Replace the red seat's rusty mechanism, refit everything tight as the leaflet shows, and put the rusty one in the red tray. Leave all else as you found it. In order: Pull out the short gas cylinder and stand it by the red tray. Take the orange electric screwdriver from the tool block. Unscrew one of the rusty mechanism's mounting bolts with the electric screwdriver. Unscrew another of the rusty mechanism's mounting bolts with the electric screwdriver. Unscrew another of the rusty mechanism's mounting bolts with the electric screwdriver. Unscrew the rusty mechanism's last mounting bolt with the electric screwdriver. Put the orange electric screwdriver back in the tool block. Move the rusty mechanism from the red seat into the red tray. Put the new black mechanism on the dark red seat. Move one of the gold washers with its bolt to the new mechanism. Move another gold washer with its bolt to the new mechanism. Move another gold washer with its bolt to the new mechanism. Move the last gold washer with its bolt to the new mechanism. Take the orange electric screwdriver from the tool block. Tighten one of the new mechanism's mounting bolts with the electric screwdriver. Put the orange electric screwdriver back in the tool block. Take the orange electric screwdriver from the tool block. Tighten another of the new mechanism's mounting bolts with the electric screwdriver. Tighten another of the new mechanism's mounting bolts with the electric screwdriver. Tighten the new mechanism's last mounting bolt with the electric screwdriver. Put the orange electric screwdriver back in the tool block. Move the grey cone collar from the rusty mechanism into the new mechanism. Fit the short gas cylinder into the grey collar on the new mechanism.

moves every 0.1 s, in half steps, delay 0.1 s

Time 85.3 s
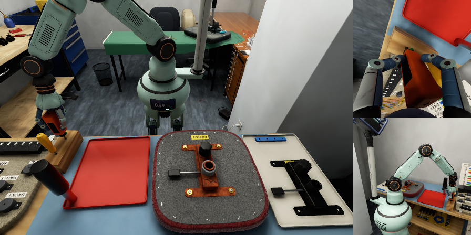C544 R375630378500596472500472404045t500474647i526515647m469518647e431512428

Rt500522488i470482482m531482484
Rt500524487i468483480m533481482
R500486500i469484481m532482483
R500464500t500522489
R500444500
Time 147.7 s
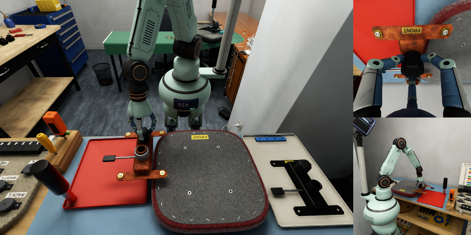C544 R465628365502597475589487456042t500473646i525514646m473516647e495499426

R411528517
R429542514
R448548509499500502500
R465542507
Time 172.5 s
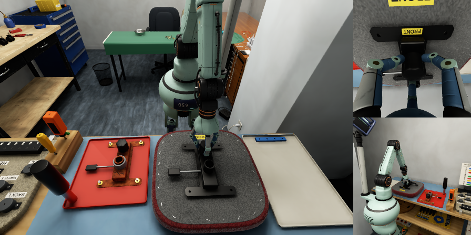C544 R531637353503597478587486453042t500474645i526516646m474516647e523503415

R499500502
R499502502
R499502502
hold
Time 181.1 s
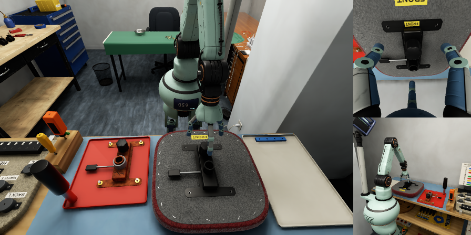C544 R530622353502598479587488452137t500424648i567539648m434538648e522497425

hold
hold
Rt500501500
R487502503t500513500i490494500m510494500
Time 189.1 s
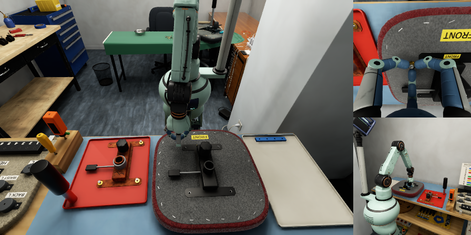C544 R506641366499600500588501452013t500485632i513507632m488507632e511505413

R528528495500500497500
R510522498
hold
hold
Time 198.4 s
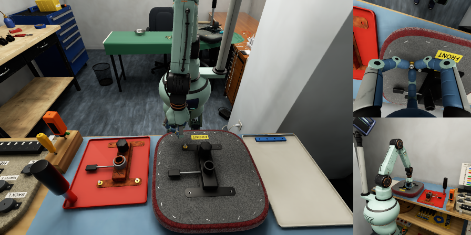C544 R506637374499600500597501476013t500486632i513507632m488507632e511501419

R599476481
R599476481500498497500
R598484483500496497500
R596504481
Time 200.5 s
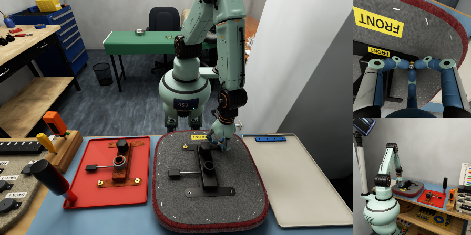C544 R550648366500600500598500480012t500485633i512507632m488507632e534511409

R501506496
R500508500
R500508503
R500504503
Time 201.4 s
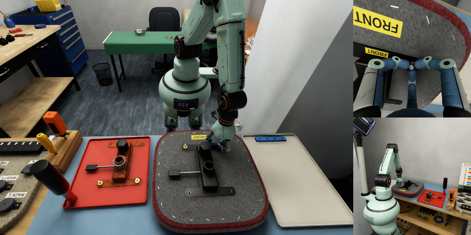C544 R550650366500600500598500480012t500485633i512507632m488507633e535512407

R500510500
hold
hold
Rt500503499i497498498m503497498
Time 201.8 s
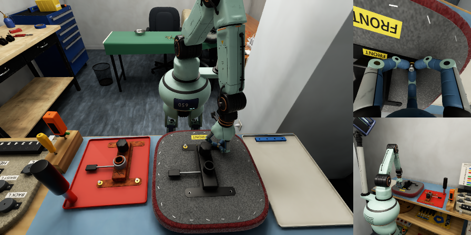C544 R550651366500600500598500480013t500486632i512507632m488507633e535513406

Rt500501500i499500500m501500500
Rt500498500i502501500m498501500
Rt500496500i504502500m496502500
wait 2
Rt500498500
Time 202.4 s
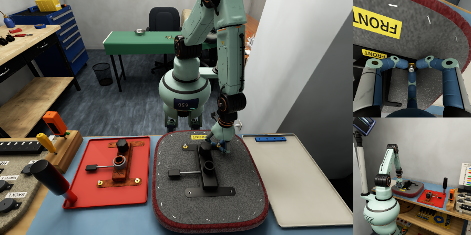C544 R550651366500600500598500480020t500482632i516509632m485509632e535513406

hold
R497484500
R496456499500498500500m499501501
R481432492
R457424483500496500500
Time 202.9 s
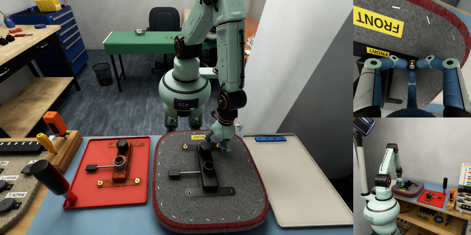C544 R549647366500600500598500480021t500481632i516509632m484509633e534510409

R437426476500492500500t500500501
R425434471502492501500
R416454469500492503500
R409482466500490503500
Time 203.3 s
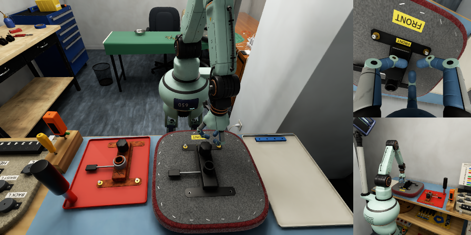C544 R537631361501600500599499485022t500481632i516509632m484510633e526503417

R401506462500488500500
R404524462500490500500
R406534463500490503500
R409538466500490503500
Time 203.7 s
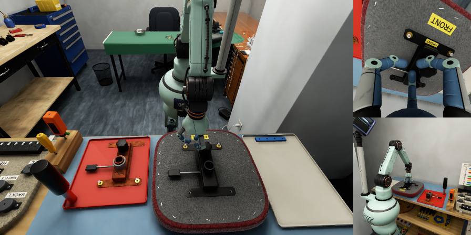C544 R516631353501600500600499493022t500481633i516509632m484510633e517505413

R409540466499490502500
R407540464499490502500
R406538466499490502500
R406538466499490502500
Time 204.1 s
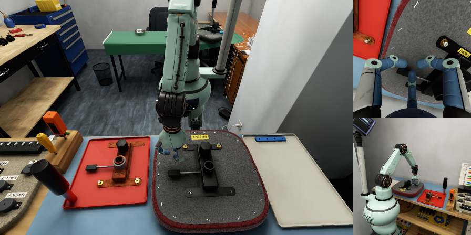C544 R496639346501600501600499501022t500481633i516509632m484510633e507514404

R407540464497490503500
R412546465497490503500
R421548470499492502500
R432550475499494502500
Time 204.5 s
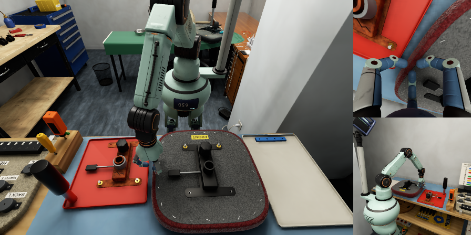C544 R476648338500600500600500508022t500481633i516509632m484510633e496525397

R447548479499494502500
R462540484
R476526491499498502500
hold
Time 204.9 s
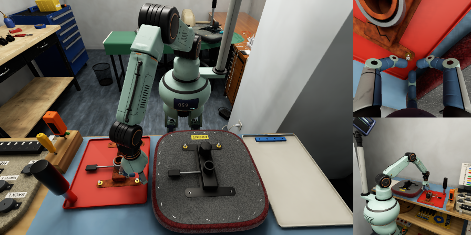C544 R463658334501600500599499512022t500481633i516509632m484510633e488536392

hold
R500500500
hold
R500508500
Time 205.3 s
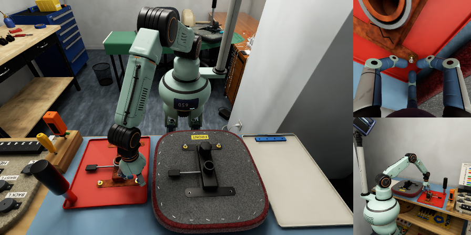C544 R462659333500600500599500513022t500481633i516509632m484510633e488537391

R500520500
R498528499
R498528499
R500522500
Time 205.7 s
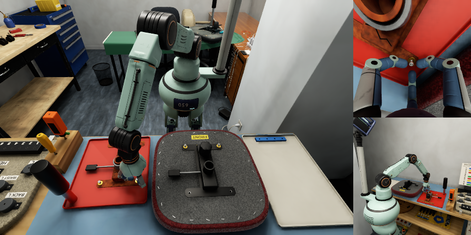C544 R462663333500600500599500513022t500481633i516509632m484510633e487540390

R500516500
R499514502
R499514502
R500510503
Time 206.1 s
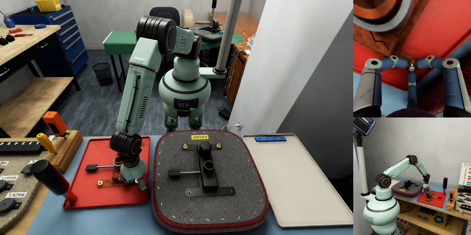C544 R462667333500600500599500513022t500481633i516509632m484510633e487543389

R500506503
Ri500501501
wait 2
R502504501t500505500i496498500m504497500
R500502500
hold
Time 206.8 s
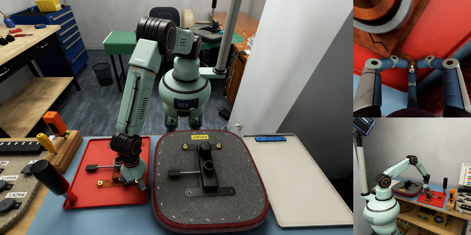C544 R462668333500600500599500513020t500482632i516509632m484509632e486543389

Rt500504500i496498500m504498500
R502500501t500500499i499499499m502499499
R502496501t500502498i496498497m504498497
R500494500
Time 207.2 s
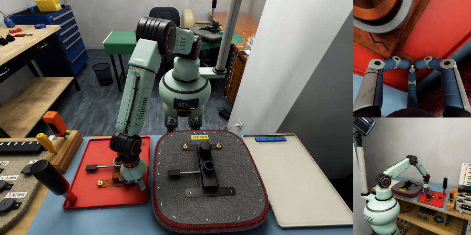C544 R462668333500600500599500513013t500485633i513508633m487507633e486543389

R500492500t500503498i495497497m504498497
R500490500t500504498m505497497
R500488500i494496497m506497497
R500488500t500503498i495497497m505498497
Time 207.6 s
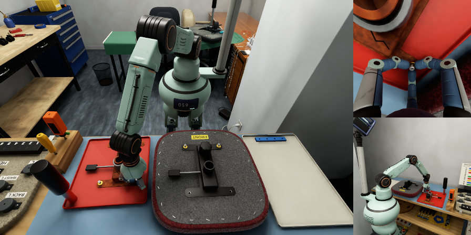C544 R462666333500600500599500513013t500485632i513507632m488507632e487542389

R500490500
R500494500
hold
hold
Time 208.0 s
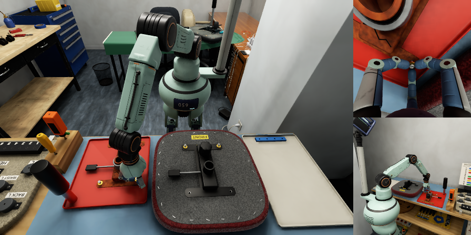C544 R462664333500600500599500513013t500485632i513507632m488507632e487540390

R504470498500502500500
R515438497500504500500
R543428492500510500500
R574434486501518498500
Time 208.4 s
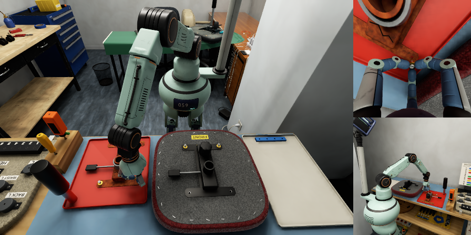C544 R463657333500600499599500511013t500485632i513507632m488507632e489536392

R591440482501522498500
R595448483500522500500t500504498i494496496m505497496
R602454481500524500500m506497496
R605460481501526498500t500505497i493496495m507496495
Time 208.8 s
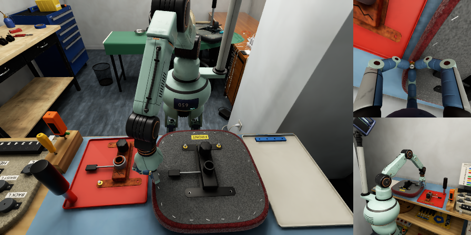C544 R481644329500600499600500497013t500485632i513507632m488507632e499526395

R606468479501526498500
R603474479501524498500
R606476479500524497500
R608480480500526497500
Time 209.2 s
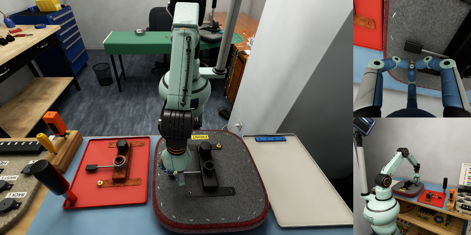C544 R504637325499600500597501477013t500485632i513507632m488507632e511523395

R608488480500526500500
R608500480500526500500
R609508479500526497500
R603516479500524497500
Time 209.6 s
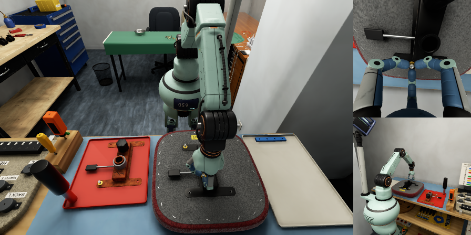C544 R528634320499600500591501458013t500485632i513507632m488507632e523525394

R596526481498522499500
R580534486498520499500
R552540491
R522540495500506500500t500504498i494496496m506497497
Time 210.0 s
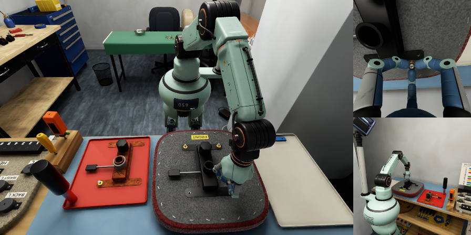C544 R549639316499600500582501443013t500485632i513507632m488507632e533533390

R504524498m505497497
R500508500t500503498i495497496m504498497
hold
hold
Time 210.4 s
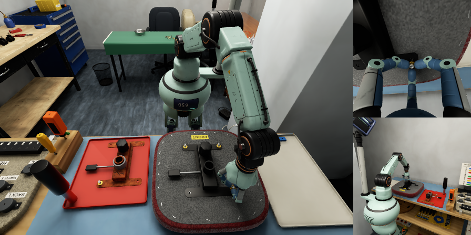C544 R551645316499600500581501441013t500485633i513507632m488507632e535537388

hold
R501506506
R501510508
R502510504
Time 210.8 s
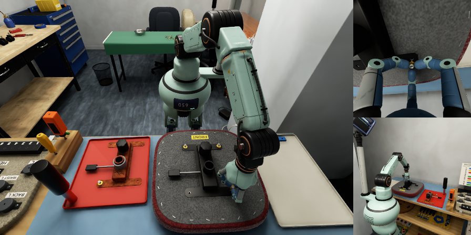C544 R551645316499600500581501441013t500485633i513507632m488507632e535537388

R500510497
R499510494
R498508493
R499506494
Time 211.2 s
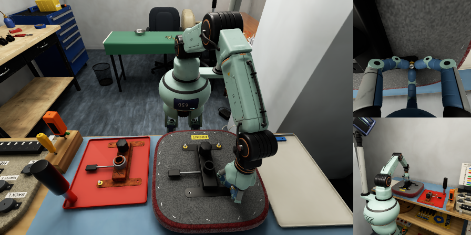C544 R552647316499600500581501441013t500485633i513507632m488507632e535538388

R498506496
R500506500
R500506503
R502504501
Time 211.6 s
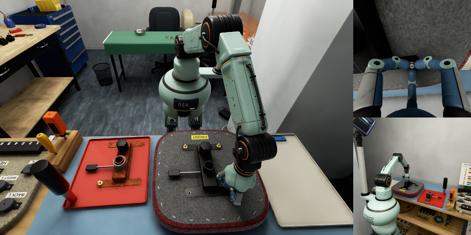C544 R551649315499600500581501441013t500485633i513507632m488507632e535540387

hold
hold
hold
R500504500
R499508502
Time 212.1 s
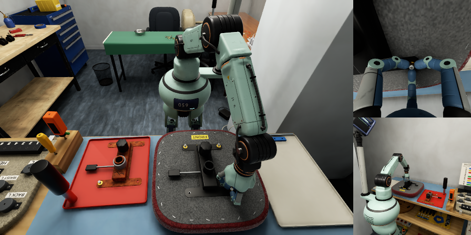C544 R551649316499600500581501441013t500485633i513507632m488507632e535540387

R499510502
R502510501
hold
R502506501t500504498i495496497m505497498
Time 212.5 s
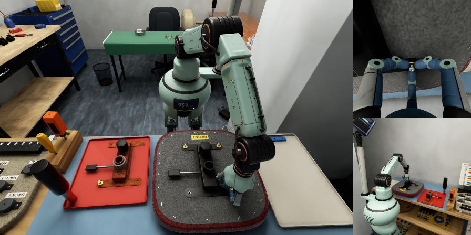C544 R551651316499600500581501441013t500485632i513507632m488507632e535541387

Rt500505498m506497497
Rt500505497i494495496
Rt500504498i495496497m505497497
Rt500501499i498499499m502499499
Rt500499500i501501500m499501500
Rt500496500i503502500m497502500
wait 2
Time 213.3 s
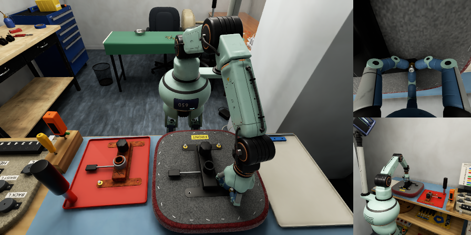C544 R552651316499600500581501441016t500483632i514508631m486507632e535541387

R500496500
R500470500m498501501
R494440501
R468428504500496500500i501500501
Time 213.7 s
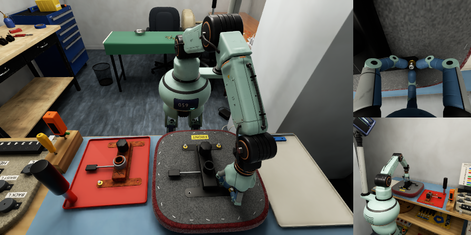C544 R551647316499600500581501441020t500481632i515509632m484509632e535539387

R437436507501492498500i501501501
R410458508501488498500
R394480511500488500500m500501500
R389492511500488500500
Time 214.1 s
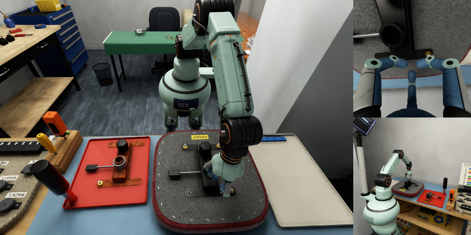C544 R536636318500600500585500447021t500481632i516509632m484509632e528529391

R390496513502486501500
R392504511502486501500
R392512511500488500500
R390520513499488502500
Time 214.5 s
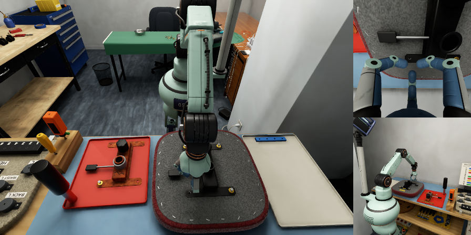C544 R513636320501600500590499456022t500481632i516510632m484510632e516526393

R392522511500486503500
R394524511502486501500
R393526512500488500500
R393526512499488502500
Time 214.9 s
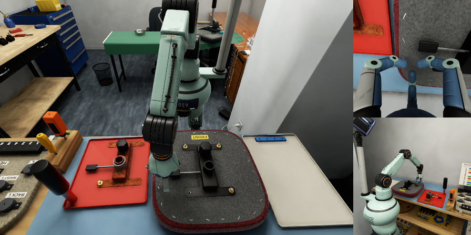C544 R489640323501600500594499465022t500481632i516510632m484510633e505528393

R393524512500488503500
R393524512502488501500
R393526512500488500500
R394526511499488502500
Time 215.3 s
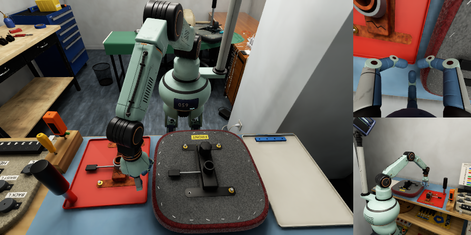C544 R465646326501600501596499474022t500481632i516510632m484510633e492533392

R392526511499486502500
R393524512499486502500
R397524511499488502500
R406526510499490502500
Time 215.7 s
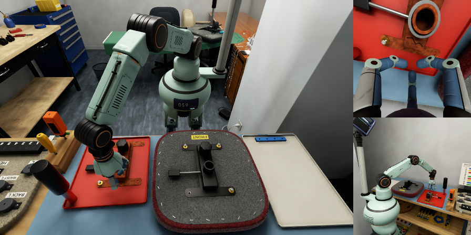C544 R442651329501600500599499484022t500481632i516510632m484510633e479542393

R417530509502490501500
R440532507
R463530503499496502500
R483518502
